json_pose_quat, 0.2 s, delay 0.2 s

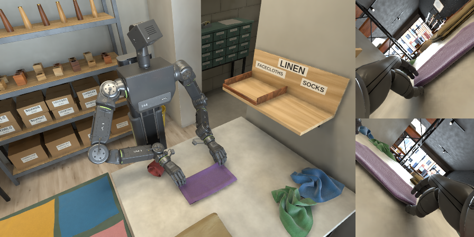R 464 -51 27, 54 9 -84, 82 14 55, 29, tips 13 19 104, 18 60 105, 3 60 105, -11 60 102, -23 62 92. L 465 179 26, 54 -3 -84, -84 5 -55, 28, tips 12 -19 104, 18 -60 105, 3 -60 105, -11 -60 102, -23 -61 92. Base. Camera 1081 -342 907, -73 36 -58, 49 87 -8
{"right": {"position": [0.464, -0.051, 0.027], "rotation": [0.185, 0.618, 0.733, 0.217], "gripper": 0.029, "thumb": [0.013, 0.019, 0.104], "index": [0.018, 0.060, 0.105], "middle": [0.003, 0.060, 0.105], "ring": [-0.011, 0.060, 0.102], "little": [-0.023, 0.062, 0.092]}, "left": {"position": [0.465, 0.179, 0.026], "rotation": [0.195, -0.657, 0.699, -0.207], "gripper": 0.028, "thumb": [0.012, -0.019, 0.104], "index": [0.018, -0.060, 0.105], "middle": [0.003, -0.060, 0.105], "ring": [-0.011, -0.060, 0.102], "little": [-0.023, -0.061, 0.092]}, "base": [0.000, 0.000, 0.000]}

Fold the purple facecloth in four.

{"right": {"position": [0.452, -0.053, 0.033], "rotation": [0.172, 0.615, 0.742, 0.207], "gripper": 0.033, "thumb": [0.012, 0.016, 0.104], "index": [0.018, 0.063, 0.105], "middle": [0.003, 0.063, 0.105], "ring": [-0.011, 0.063, 0.102], "little": [-0.023, 0.065, 0.092]}, "left": {"position": [0.451, 0.181, 0.032], "rotation": [0.189, -0.657, 0.703, -0.198], "gripper": 0.034, "thumb": [0.012, -0.016, 0.104], "index": [0.018, -0.062, 0.105], "middle": [0.003, -0.063, 0.105], "ring": [-0.011, -0.063, 0.102], "little": [-0.023, -0.065, 0.092]}}
